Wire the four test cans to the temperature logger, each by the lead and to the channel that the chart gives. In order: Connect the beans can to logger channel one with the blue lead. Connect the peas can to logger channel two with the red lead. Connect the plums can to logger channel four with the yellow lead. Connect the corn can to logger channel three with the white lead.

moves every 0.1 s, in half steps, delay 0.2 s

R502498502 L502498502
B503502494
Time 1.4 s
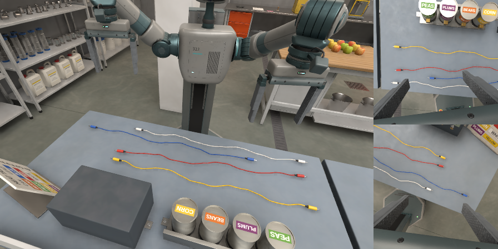C540 R439577417500600500400500499128e398506492 L571581359500600500400500498128e616528431

B509508479
L502500502 B518516461
B525521447
B528523441
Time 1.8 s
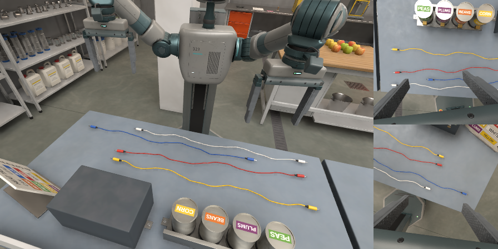C540 R434577420500600500400500506128e399506496 L561581352500600500400500506128e612528422

B526522443
B521518454
B513511472
hold
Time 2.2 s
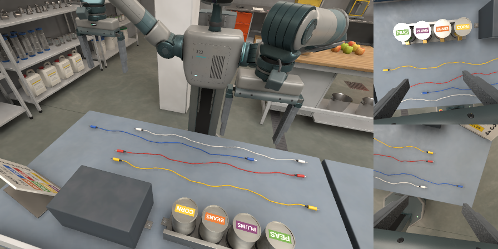C540 R427577424500600501402500520128e403506507 L543582339500600501402500520128e602528400

hold
hold
hold
hold
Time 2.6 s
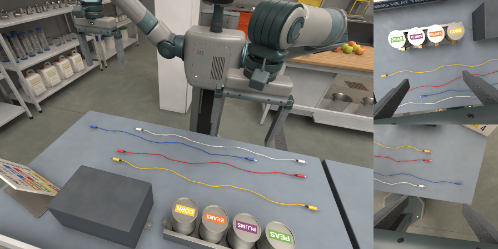C540 R425577426500600500402500522128e404506508 L540581339500600500402500522128e601527398

hold
hold
hold
hold
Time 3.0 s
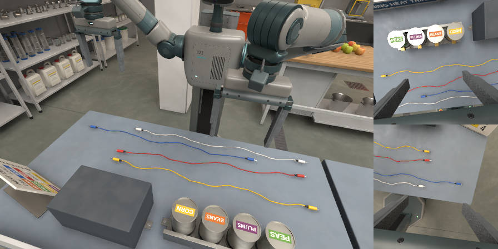C540 R425577425500600500402500522128e404506508 L540581338500600500402500522128e601528398

hold
R502498502
hold
hold
hold
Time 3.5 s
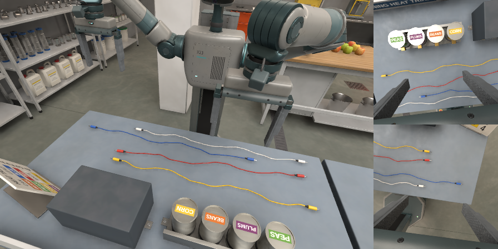C540 R425577425500600500402500522128e404506508 L540581339500600500402500522128e601528398

R500496504500502500500
R494496506498504500500
R489494509498506500500
R485492511498510500500
R479490514498512500500
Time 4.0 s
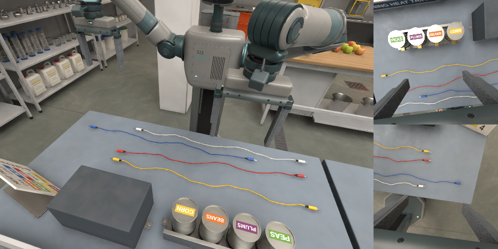C540 R424577426500600500403501524128e403506509 L540581339500600500402500522128e601528398

R475488516496516500500
R469488520494518500500
R468486524494520500500e495504535
R464488529494522500500e495506536
